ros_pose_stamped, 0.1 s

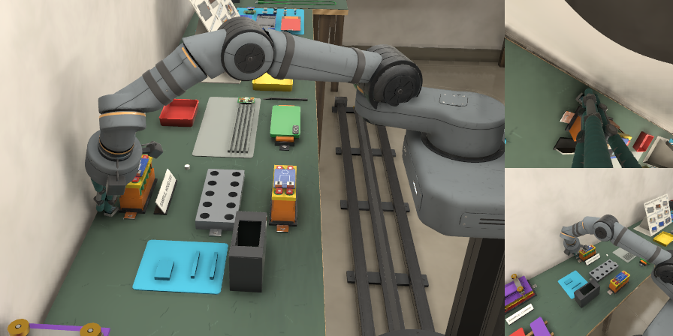R 770 22 23, 32 -31 -89, 92 -11 37, 3. Base. Camera 388 1011 762, 6 -84 -54, -100 -7 0
pose: {position: {x: 0.7701, y: 0.0219, z: 0.0232}, orientation: {x: 0.746, y: 0.626, z: 0.021, w: 0.228}}
gripper: {position: 0.0026}
base: {forward: 0.0000, left: 0.0000, turn_left: 0.000}

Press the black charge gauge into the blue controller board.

pose: {position: {x: 0.7705, y: 0.0297, z: 0.0201}, orientation: {x: 0.746, y: 0.626, z: 0.021, w: 0.228}}
gripper: {position: 0.0062}
